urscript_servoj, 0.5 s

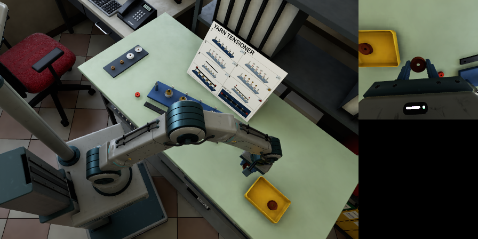R joints 16 38 -8 89 7 53 -51, 589 -201 83, 0 1 -100, -42 91 1, 39. Torso joints 511. Base. Camera 145 -299 1040, 25 38 -89, 90 -42 7
servoj([0.2712, 0.6702, -0.1389, 1.5516, 0.1147, 0.9302, -0.8879])
rq_move(164)
set_torso([0.511])
set_base([0.000, 0.000, 0.0000])

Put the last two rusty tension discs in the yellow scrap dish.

servoj([0.4206, 0.8440, -0.1680, 1.2729, 0.1453, 1.0383, -0.9873])
rq_move(175)
set_base([0.000, 0.000, -0.0004])
